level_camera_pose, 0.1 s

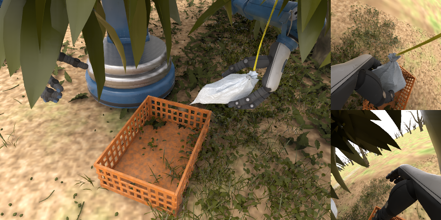R -310 399 645, 86 46 -20, -20 -5 -98, 136, tips 21 -15 175, 30 148 177, 6 149 178, -18 150 173, -40 147 146. L 214 435 640, -82 51 26, -20 -69 70, 75, tips 23 -31 176, 29 -128 180, 4 -124 179, -17 -120 173, -39 -123 155. Camera 956, -1 64 76, 100 1 0
R422600411586546480480495402136t500500500i500500500m500500500r500500500l500500500 L553609410418551526480431570075t500500500i500500500m500500500r500500500l500500500

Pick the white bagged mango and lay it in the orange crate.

R422600411586546480480494402136 L553608411418549529481429568059t499480495i500503500m502519497r500501500
